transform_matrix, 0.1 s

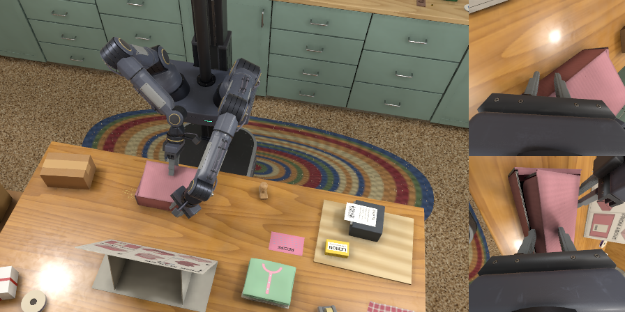R 509 8 107, 53 0 -85, 85 0 53, 45. L 656 56 56, 0 -50 -87, -50 -75 43, 30. Base. Camera 1435 476 1627, -56 -13 -82, -22 98 -1
right matrix: 0.000 0.846 0.533 0.509 1.000 0.002 -0.003 0.008 -0.004 0.533 -0.846 0.107; gripper: 0.045
left matrix: 0.864 -0.504 0.003 0.656 -0.435 -0.748 -0.501 0.056 0.254 0.432 -0.865 0.056; gripper: 0.030
base: 0.000 0.000 0.000

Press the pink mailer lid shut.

right matrix: -0.002 0.920 0.391 0.508 1.000 0.004 -0.005 0.008 -0.006 0.391 -0.920 0.107; gripper: 0.044
left matrix: 0.863 -0.505 0.002 0.656 -0.436 -0.748 -0.500 0.056 0.254 0.431 -0.866 0.056
